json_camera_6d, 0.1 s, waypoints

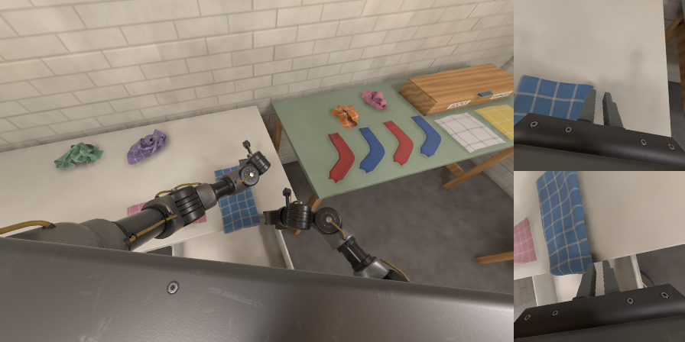R 44 181 773, -41 20 89, 91 -3 42, 14. L -37 -39 916, -20 -6 98, 97 -17 19, 14. Base. Head 6 57. Camera 1597, 0 -54 -84
{"right": {"position": [0.044, 0.181, 0.773], "rotation": [-0.106, -0.980, 0.166, 0.907, -0.026, 0.421], "gripper": 0.014}, "left": {"position": [-0.037, -0.039, 0.916], "rotation": [-0.158, -0.983, -0.090, 0.967, -0.173, 0.188], "gripper": 0.014}, "base": [0.000, 0.000, 0.000], "head": [0.100, 0.999]}

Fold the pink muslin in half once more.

{"right": {"position": [0.047, 0.177, 0.764], "rotation": [-0.117, -0.982, 0.152, 0.908, -0.043, 0.416], "gripper": 0.018}, "left": {"position": [-0.045, -0.040, 0.900], "rotation": [-0.145, -0.986, -0.082, 0.959, -0.160, 0.235], "gripper": 0.017}, "base": [0.000, 0.000, 0.000], "head": [0.115, 1.004]}
